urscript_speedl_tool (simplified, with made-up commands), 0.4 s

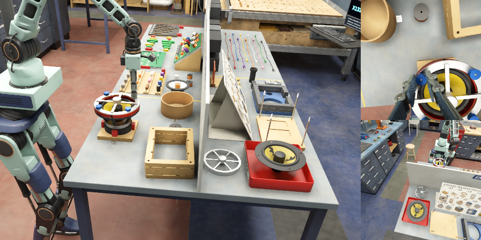R -171 661 1285, 0 100 0, 9 0 -100, 23. Base. Camera 831, 2 53 85, 100 -4 0

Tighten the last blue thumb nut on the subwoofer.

speedl(in_tool([0.000, 0.007, 0.000, 0.01, 0.00, 2.21]), a=5)
rq_move(221)
set_base([0.000, 0.000, 0.000])
